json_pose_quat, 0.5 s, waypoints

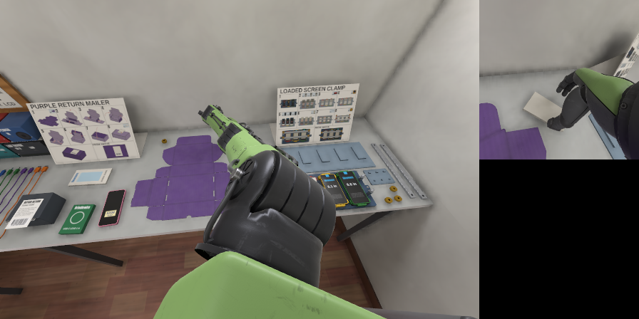R 391 -696 64, 1 0 -100, -39 -92 -1, 63, tips 15 8 124, 24 86 125, 6 86 125, -10 40 66. Base. Head -68 53. Camera 77 -70 752, 23 -56 -79, -93 -37 0
{"arm": {"position": [0.391, -0.696, 0.064], "rotation": [0.003, -0.980, 0.197, -0.002], "gripper": 0.063, "thumb": [0.015, 0.008, 0.124], "index": [0.024, 0.086, 0.125], "middle": [0.006, 0.086, 0.125], "ring": [-0.010, 0.040, 0.066]}, "base": [0.000, 0.000, 0.000], "head": [-1.191, 0.918]}

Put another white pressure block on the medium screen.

{"arm": {"position": [0.392, -0.697, 0.014], "rotation": [0.001, -0.980, 0.198, -0.001]}, "head": [-1.188, 0.918]}
